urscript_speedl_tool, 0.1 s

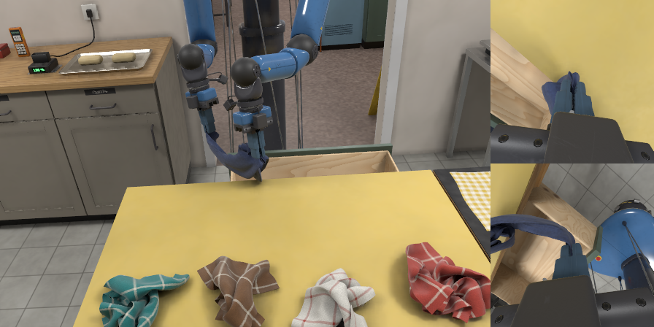R -157 640 1213, 15 96 -21, -70 26 66, 3. L -10 632 1036, 9 97 -21, -83 -5 -56, 7. Base. Camera 1547, -4 54 84, 100 7 0

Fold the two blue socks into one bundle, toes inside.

speedl(in_tool([0.095, -0.032, 0.008, -0.14, 0.02, -0.48]), a=5) # right
rq_move(255) # right
speedl(in_tool([0.049, -0.037, 0.001, 0.11, -0.16, -0.60]), a=5) # left
rq_move(237) # left
set_base([0.000, 0.000, 0.00])
